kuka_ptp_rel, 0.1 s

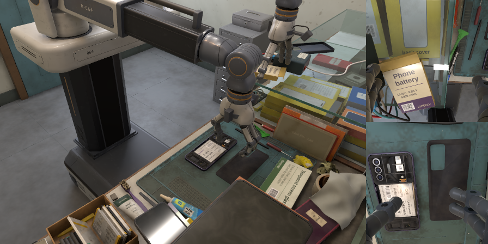R joints -9 84 203 0 -83 8, 669 -75 57, 2 0 -100, 100 1 2, 66, tips 0 -44 144, 12 39 142, -12 39 142. L joints 2 96 152 0 -96 88, 620 187 178, 0 0 -100, 0 -100 0, 126, tips 0 75 145, 12 -74 147, -12 -74 147. Torso joints 596. Camera 952 -579 572, -54 58 -62, 73 69 1

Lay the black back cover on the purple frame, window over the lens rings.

R: PTP_REL {A1 -0.02, A2 -0.03, A3 5.5, A4 -0.01, A5 -0.06, A6 0.26}
R: GRIP(64.4)
R: SET_thumb({thumb_x 0.0, thumb_y -6.4, thumb_z -0.9})
R: SET_index({index_x 0.0, index_y 7.1, index_z 1.2})
R: SET_middle({middle_x 0.0, middle_y 6.6, middle_z 1.2})
